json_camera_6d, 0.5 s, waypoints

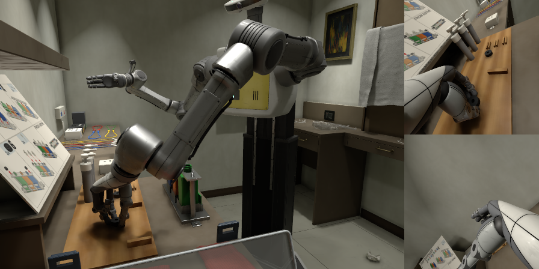R -445 -249 1188, -1 23 -97, -100 9 3, 104, tips 9 -10 133, 25 112 135, 7 113 135, -11 113 131. L -215 211 662, 1 98 20, 85 9 -51, 23, tips 15 -30 134, 26 -69 136, 6 -69 135, -11 -43 71. Base. Camera 361, -1 -98 -20
{"right": {"position": [-0.445, -0.249, 1.188], "rotation": [-0.097, -0.969, -0.229, -0.995, 0.092, 0.030], "gripper": 0.104, "thumb": [0.009, -0.010, 0.133], "index": [0.025, 0.112, 0.135], "middle": [0.007, 0.113, 0.135], "ring": [-0.011, 0.113, 0.131]}, "left": {"position": [-0.215, 0.211, 0.662], "rotation": [0.519, -0.173, 0.837, 0.854, 0.095, -0.511], "gripper": 0.023, "thumb": [0.015, -0.030, 0.134], "index": [0.026, -0.069, 0.136], "middle": [0.006, -0.069, 0.135], "ring": [-0.011, -0.043, 0.071]}, "base": [0.000, 0.000, 0.000]}

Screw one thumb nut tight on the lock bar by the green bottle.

{"right": {"position": [-0.445, -0.249, 1.188], "rotation": [-0.095, -0.969, -0.229, -0.995, 0.091, 0.030], "gripper": 0.104, "thumb": [0.009, -0.010, 0.133], "index": [0.025, 0.112, 0.135], "middle": [0.007, 0.113, 0.135], "ring": [-0.011, 0.113, 0.131]}, "left": {"position": [-0.215, 0.211, 0.662], "rotation": [0.520, -0.174, 0.837, 0.854, 0.095, -0.511], "gripper": 0.006, "thumb": [0.015, -0.039, 0.132], "index": [0.025, -0.064, 0.134], "middle": [0.007, -0.066, 0.134], "ring": [-0.011, -0.044, 0.065]}, "base": [0.000, 0.000, 0.000]}
